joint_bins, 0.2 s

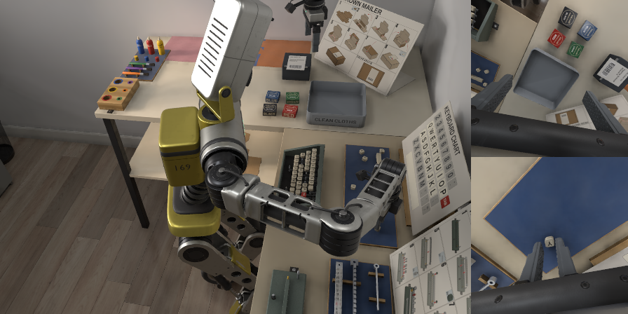R joints 96 41 -105 93 -87 79 -86, 479 -198 35, 0 -1 -100, 68 73 0, 20. L joints -13 129 26 88 128 -99 15, 388 392 316, 0 0 -100, 0 100 0, 110. Torso joints 376. Base. Camera 73 -932 1051, 1 73 -69, 99 -7 -7

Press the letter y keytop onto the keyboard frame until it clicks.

125 128 127 127 126 125 128 46 128 128 128 128 128 128 128 255 128 128 128 128
